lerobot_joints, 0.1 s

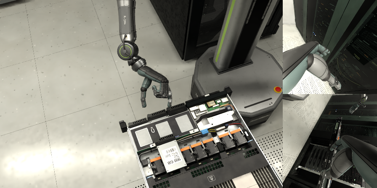R joints -44 60 88 -11 37 -13, 265 -669 749, 77 -28 -57, 34 94 0, 58, tips 17 4 148, 18 108 149, 7 52 88, -12 48 78, -26 46 71. L joints 7 10 119 -7 -72 92, 646 314 882, 69 -41 -60, -42 -90 14, 114, tips 18 13 147, 25 -124 148, 5 -124 149, -15 -125 145, -33 -123 122. Torso joints 747. Camera 781 -861 1741, -50 13 -86, 32 94 -5
{"right_j1.pos": -44.2, "right_j2.pos": 59.7, "right_j3.pos": 87.6, "right_j4.pos": -11.0, "right_j5.pos": 37.0, "right_j6.pos": -13.3, "right_grip.pos": 51, "right_thumb_x.pos": 17.4, "right_thumb_y.pos": 3.9, "right_thumb_z.pos": 147.6, "right_index_x.pos": 17.6, "right_index_y.pos": 107.8, "right_index_z.pos": 149.4, "right_middle_x.pos": 7.3, "right_middle_y.pos": 51.8, "right_middle_z.pos": 88.4, "right_ring_x.pos": -11.6, "right_ring_y.pos": 47.7, "right_ring_z.pos": 78.1, "right_little_x.pos": -25.7, "right_little_y.pos": 46.2, "right_little_z.pos": 70.5, "left_j1.pos": 6.7, "left_j2.pos": 10.0, "left_j3.pos": 119.3, "left_j4.pos": -7.2, "left_j5.pos": -72.3, "left_j6.pos": 92.0, "left_grip.pos": 100, "left_thumb_x.pos": 17.9, "left_thumb_y.pos": 12.6, "left_thumb_z.pos": 147.0, "left_index_x.pos": 25.1, "left_index_y.pos": -124.1, "left_index_z.pos": 148.4, "left_middle_x.pos": 4.8, "left_middle_y.pos": -124.5, "left_middle_z.pos": 149.1, "left_ring_x.pos": -14.9, "left_ring_y.pos": -125.3, "left_ring_z.pos": 144.6, "left_little_x.pos": -33.4, "left_little_y.pos": -122.9, "left_little_z.pos": 122.4, "t1.pos": 746.5}

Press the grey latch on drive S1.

{"right_j1.pos": -43.5, "right_j2.pos": 59.9, "right_j3.pos": 86.9, "right_j4.pos": -11.4, "right_j5.pos": 37.3, "right_j6.pos": -12.6, "right_grip.pos": 51, "right_thumb_x.pos": 17.6, "right_thumb_y.pos": 3.6, "right_thumb_z.pos": 147.6, "right_index_x.pos": 17.6, "right_index_y.pos": 108.2, "right_index_z.pos": 149.5, "right_middle_x.pos": 7.4, "right_middle_y.pos": 51.9, "right_middle_z.pos": 87.8, "right_ring_x.pos": -11.6, "right_ring_y.pos": 47.8, "right_ring_z.pos": 78.2, "right_little_x.pos": -25.4, "right_little_y.pos": 46.2, "right_little_z.pos": 70.5, "left_j1.pos": 6.7, "left_j2.pos": 10.0, "left_j3.pos": 119.3, "left_j4.pos": -7.2, "left_j5.pos": -72.3, "left_j6.pos": 91.9, "left_grip.pos": 100, "left_thumb_x.pos": 17.9, "left_thumb_y.pos": 12.6, "left_thumb_z.pos": 147.0, "left_index_x.pos": 25.1, "left_index_y.pos": -124.1, "left_index_z.pos": 148.4, "left_middle_x.pos": 4.8, "left_middle_y.pos": -124.5, "left_middle_z.pos": 149.1, "left_ring_x.pos": -14.9, "left_ring_y.pos": -125.3, "left_ring_z.pos": 144.6, "left_little_x.pos": -33.4, "left_little_y.pos": -122.9, "left_little_z.pos": 122.4, "t1.pos": 746.5}
